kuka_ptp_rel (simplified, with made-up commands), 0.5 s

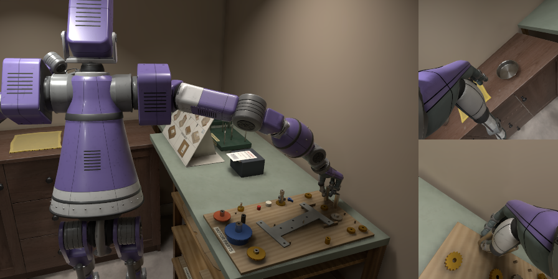R joints 106 120 -140 50 129 -15 -4, -60 -826 43, 0 -4 -100, 18 -98 4, 7, tips 16 36 124, 24 59 125, 6 58 125, -10 40 59. L joints 69 43 -41 117 44 -99 48, 496 175 245, 0 0 -100, -100 0 0, 96, tips 15 12 123, 21 -106 124, 4 -106 125, -13 -107 122. Torso joints 512. Base. Camera -1076 -156 725, 90 -18 -39, -18 -98 4

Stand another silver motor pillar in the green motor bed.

R: PTP_REL {A1 -27.02, A2 -3.34, A3 17.39, A4 18.60, A5 -3.96, A6 7.75, A7 10.71}
R: GRIP(0.0)
R: SET_thumb({thumb_x -1.1, thumb_y 2.8, thumb_z -1.0})
R: SET_index({index_x 0.0, index_y -1.2, index_z -0.5})
R: SET_middle({middle_x -0.4, middle_y -1.6, middle_z -0.8})
R: SET_ring({ring_x 0.0, ring_y 0.9, ring_z -1.1})
